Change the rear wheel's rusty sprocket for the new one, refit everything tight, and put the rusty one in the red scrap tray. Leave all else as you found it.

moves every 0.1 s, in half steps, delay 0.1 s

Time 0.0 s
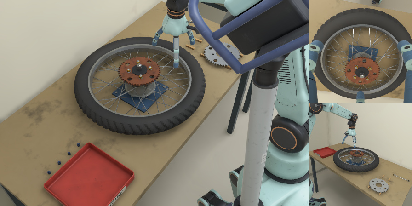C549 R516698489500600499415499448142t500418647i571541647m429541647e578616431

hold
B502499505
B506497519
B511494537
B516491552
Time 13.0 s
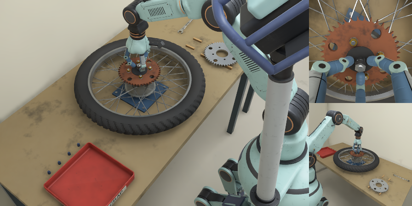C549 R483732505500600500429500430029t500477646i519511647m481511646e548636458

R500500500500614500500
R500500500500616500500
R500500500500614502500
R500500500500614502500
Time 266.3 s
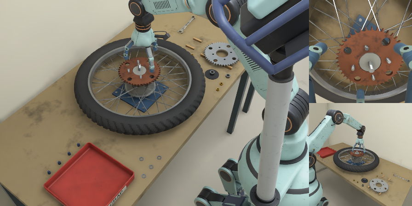C549 R488728511500600500441500419133t500425647i564538646m436537647e551634460

hold
hold
hold
hold
R498516500
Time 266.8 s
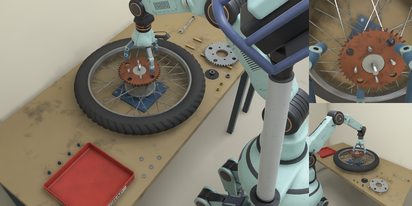C549 R488729512500600500440500420133t500425647i564538646m436537647e551635461

R498530500
R500536500
R500534500
R500528500
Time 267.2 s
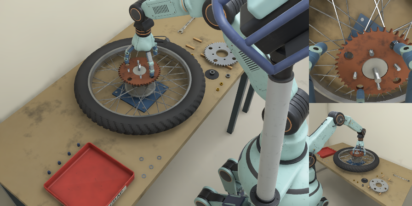C549 R488735512500600500440500420133t500425647i564538646m436537647e550637462

R500522500
R500514500
hold
hold
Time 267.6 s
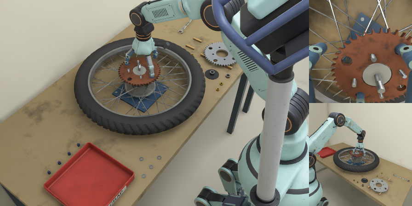C549 R488739512500600500440500420133t500425647i564538646m436537647e548638463

hold
Rt500506500i495497500m505498500
hold
Ri499499500m504497500
R500498500t500502500m500500501
Ri500500501m499501501
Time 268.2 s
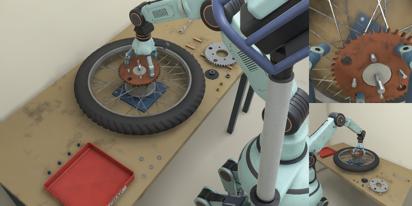C549 R488739512500600500440500420127t500431647i563536646m438536646e548638463

Rt500499500i498499501m502499501
Rt500508502i483490503m518490502
Rt500526501i461478499m540477498
Rt500544496i441466488m559466487
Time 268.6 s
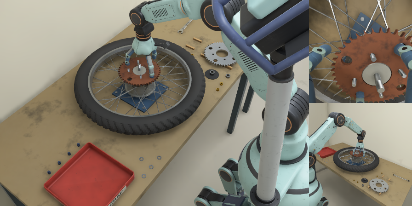C549 R488739512500600500440500420121t500435648i562534647m439534647e548638463

Rt500541492i436465482m563466481
Rm563467481
Ri436466482
Rm563467481
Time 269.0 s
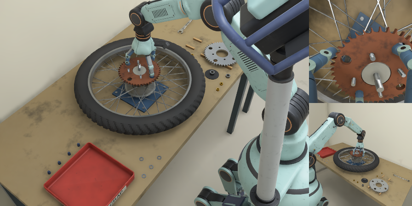C549 R487739512500600500440500420113t500443648i561532647m440531647e548638463

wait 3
R502500502
R500498502
R500494502
R500492502m564468481
R500488502
R502486502
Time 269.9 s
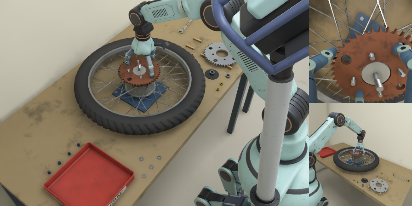C549 R487739512500600500440500420113t500443648i561532647m441531647e548638463

R502482502i435467481
R500480500
R500478500
R502476500
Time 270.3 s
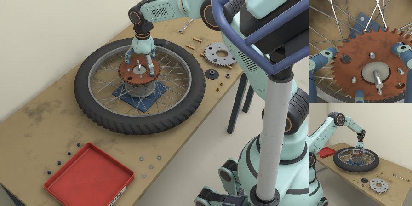C549 R487737512501600501440501420113t500443648i561532647m441531647e549638462

R502474500
R500464500
R500460500
R502462500i435468481m563470481
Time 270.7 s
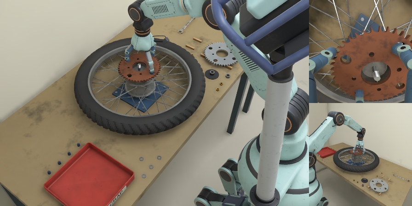C549 R487732512501600501440501420113t500443648i561532647m441531647e550636461

R502466500
R500466498
R500468498
R500474500
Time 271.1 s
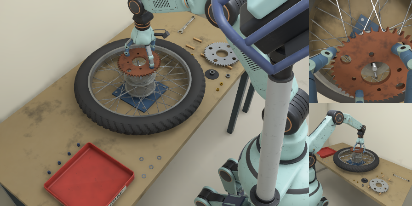C549 R487726512501600501440501420113t500443648i561532647m441531647e551634460

hold
R502492500
hold
hold
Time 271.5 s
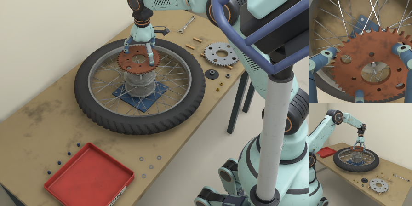C549 R487723512501600500440501420113t500443648i561532647m441531647e552634460

hold
Ri434469481m564470481
R497494490
R493490479
R489490463498504502500
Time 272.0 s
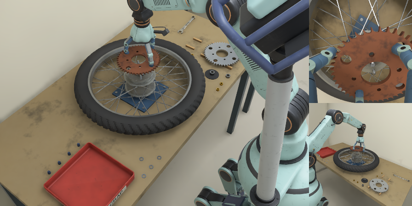C549 R487723511501600500440501420113t500443648i561532647m441531647e552634459

R485492449498510502500
R480492436498514502500
R474494425496516503500
R473494419496516503500
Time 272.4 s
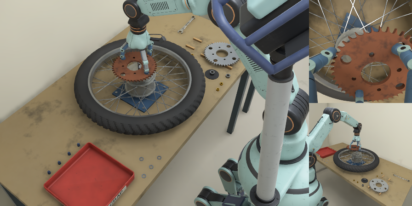C549 R483722499500600501434501425113t500443648i561532647m441531647e552631455

R472496413498514502500
R470494411498514502500
R470494407498514500500
R470496409498512500500
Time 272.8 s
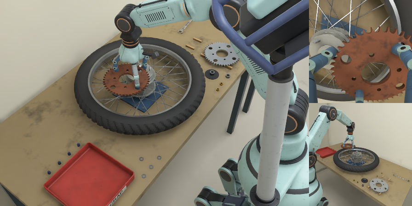C549 R477722479500600501426500433113t500443648i561532647m441531647e551628447

R470496411496512503500
R470496409497512504500
R470500407498512502500m564471481
R470506409498512502500
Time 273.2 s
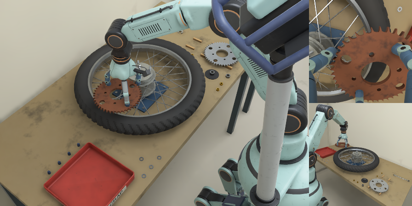C549 R470723459500600501420500440113t500443648i561532647m441531647e549627441

R470516411496514503500
R473524417496514503500
R473530419498514502500
R473536417498514502500
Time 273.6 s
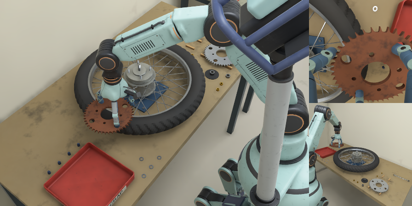C549 R464728440501600500414501449113t500443648i561532647m441531647e544629434

R473536419498516502500
R473536421496516503500
R474536423497516504500
R474536423499516504500
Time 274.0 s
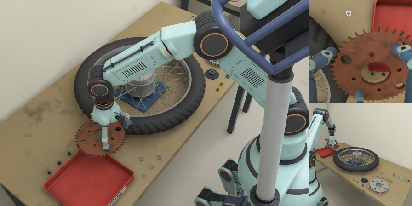C549 R458738422501600500408501460113t500443648i561532647m441531647e536635428

R476532426498518502500
R479530432498520502500
R480526440499520504500
R483524446499520504500
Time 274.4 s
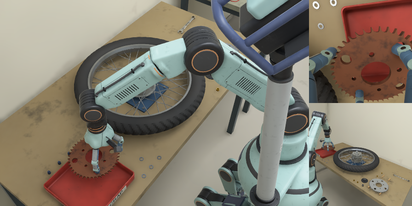C549 R453746406501600500404501474113t500443648i561532647m441531647e529642420

R484520452498520502500
R487518459498514502500
R489516465t500538493i433469481m565472481
R492514473
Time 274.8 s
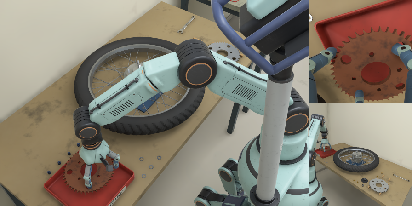C549 R450752396501600500401501486113t500443648i561532647m441531647e525648415

R494514485
R497510494
hold
hold
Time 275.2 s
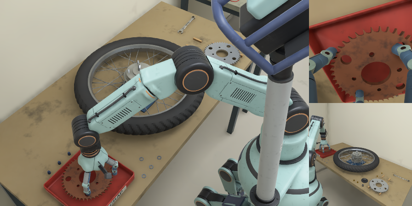C549 R449756393501600500401501486113t500443648i561532647m441532647e522651412

R502492500501500504500
hold
R500494500
R500502500
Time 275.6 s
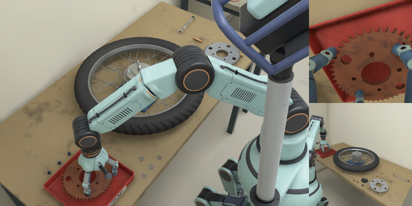C549 R449756393500600500401500486113t500443648i561532647m441532647e523651412

R500518500
R498530500
R500536500
R500532502
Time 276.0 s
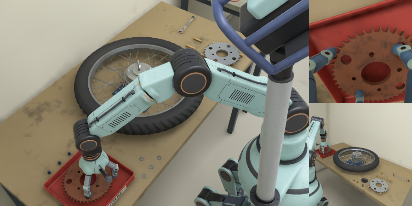C549 R449762393500600500401500486113t500443648i561533647m441532647e521654412

R500522502
R500510500
R500500500
Rt500537493i434470482
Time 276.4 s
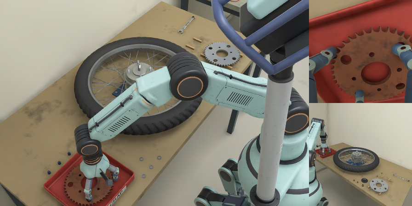C549 R449767393500600500401500486113t500443648i561532647m441532647e519657412

hold
hold
R500500500500500502500t500519499i464483499m535484498
R500498500t500499500i500500501m500500501
Rt500498500i502501500m498501500
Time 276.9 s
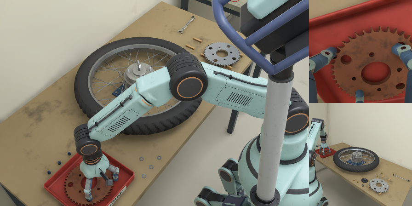C549 R449767393501600500401501486114t500442648i561533647m441532647e519657412

Rt500496500i503502500m497502500
R502498500t500487500i505504500m494504500
Rt500486499i506505500m494505500
R504500497t500490498i501503499m498503499
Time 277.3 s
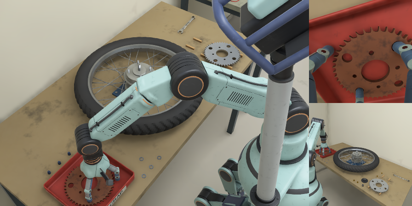C549 R449766393500600500401500486128t500433649i566536647m435535647e520657412

R504498497i496500499m503500499
Rt500500499i496499499
hold
hold
R500498500
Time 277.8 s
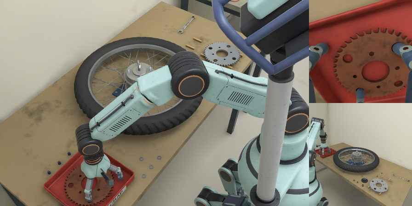C549 R449766393500600500401500486130t500427647i563537646m437536647e520656412

R500494500
R500492500
R500490500
R500486500
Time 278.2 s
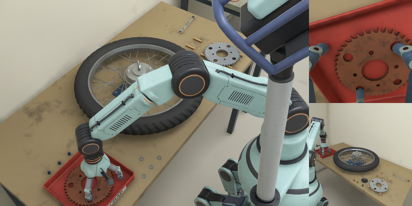C549 R449765393500600500401500486129t500427647i563537646m437536647e520655412

R500482500
R500478500
R500478500
R500486500
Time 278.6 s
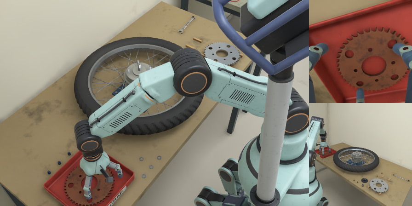C549 R449761393500600500401500486129t500427647i563537646m437536647e521653412

hold
hold
R512480515500502500500t500498500i502501500m498502500
R524460531
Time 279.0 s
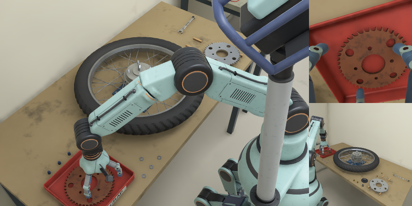C549 R450759393500600500401500486130t500427647i563537646m437536647e522653412

R539450549500500500500t500498500
R551448566500494498500
R558446575500488498500
R563446580502484498500
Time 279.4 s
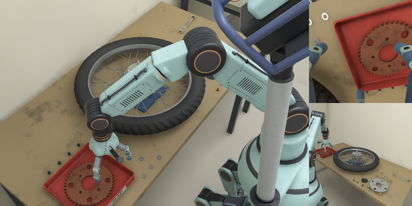C549 R459748405500600500401500483134t500425647i565538646m435538647e530641418

R565446580502482500500
R563446579500482500500
R563446580500482498500
R563446580502482498500
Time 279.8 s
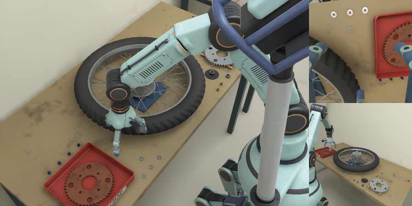C549 R473736423499600499405499470134t500425647i565538646m435538647e544628427

R563450582502484498500
R566458584502486498500
R568470588502488498500
R570482590502490498500
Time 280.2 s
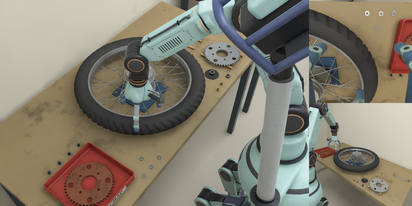C549 R487726441499600500409499459134t500425647i565538646m435538647e560619433

R570492590502492498500
R570498590502492498500
R570500590500492498500
R571500592500494498500
